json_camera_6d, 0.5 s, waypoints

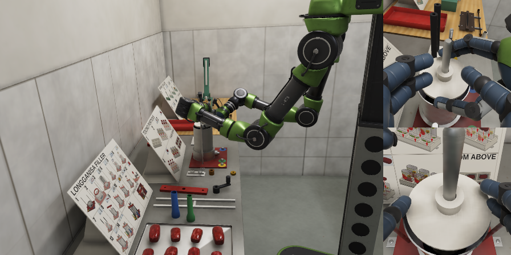R 61 -25 1634, -84 45 30, 7 -46 89, 76, tips 0 -47 145, 12 43 147, -12 49 147. L 54 -74 1565, 5 7 100, 100 -4 -4, 30, tips 0 24 146, 12 -23 147, -12 -23 147. Base. Camera 1567, -5 -93 -36
{"right": {"position": [0.061, -0.025, 1.634], "rotation": [-0.540, -0.765, -0.351, 0.072, -0.457, 0.887], "gripper": 0.076, "thumb": [0.000, -0.047, 0.145], "index": [0.012, 0.043, 0.147], "middle": [-0.012, 0.049, 0.147]}, "left": {"position": [0.054, -0.074, 1.565], "rotation": [-0.032, -0.997, 0.072, 0.998, -0.035, -0.044], "gripper": 0.030, "thumb": [0.000, 0.024, 0.146], "index": [0.012, -0.023, 0.147], "middle": [-0.012, -0.023, 0.147]}, "base": [0.000, 0.000, 0.000]}

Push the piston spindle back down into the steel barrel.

{"right": {"position": [0.061, -0.025, 1.634], "rotation": [-0.540, -0.765, -0.351, 0.072, -0.457, 0.886], "gripper": 0.061, "thumb": [0.000, -0.042, 0.145], "index": [0.012, 0.043, 0.147], "middle": [-0.012, 0.040, 0.147]}, "left": {"position": [0.055, -0.072, 1.611], "rotation": [-0.040, -0.997, 0.072, 0.998, -0.044, -0.048], "gripper": 0.028, "thumb": [0.000, 0.023, 0.146], "index": [0.012, -0.022, 0.147], "middle": [-0.012, -0.022, 0.147]}, "base": [0.000, 0.000, 0.000]}
